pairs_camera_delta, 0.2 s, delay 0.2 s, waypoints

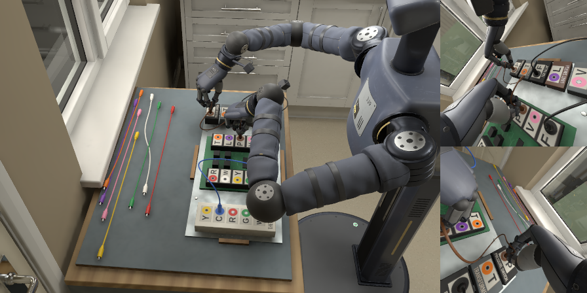R -32 -141 1388, -1 70 71, -87 35 -36, 0, tips 15 38 125, 24 50 125, 6 54 126, -10 40 62, -21 40 55. L 64 -52 1304, 0 70 71, 77 46 -45, 0, tips 15 -40 123, 24 -51 125, 6 -47 123, -10 -40 62, -21 -40 56. Base. Camera 977, 1 -70 -71

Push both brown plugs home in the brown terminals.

R: position x=+0 y=+1 z=+2 rotation rx=-0.4 ry=+0.7 rz=+0.1 thumb thumb_x=+1 thumb_y=+9 thumb_z=-3 index index_x=-1 index_y=-2 index_z=-1 middle middle_x=+0 middle_y=-5 middle_z=-2 ring ring_x=+0 ring_y=+1 ring_z=-5 little little_x=+0 little_y=+1 little_z=-3 | L: position x=+1 y=+1 z=+0 rotation rx=+0.5 ry=-0.5 rz=-0.1 thumb thumb_x=+1 thumb_y=-5 thumb_z=-1 index index_x=-1 index_y=+4 index_z=-1 middle middle_x=-1 middle_y=+0 middle_z=+0 ring ring_x=+0 ring_y=-1 ring_z=-4 little little_x=+0 little_y=-1 little_z=-3 | base forward=+0 left=+0 turn_left=+0.0
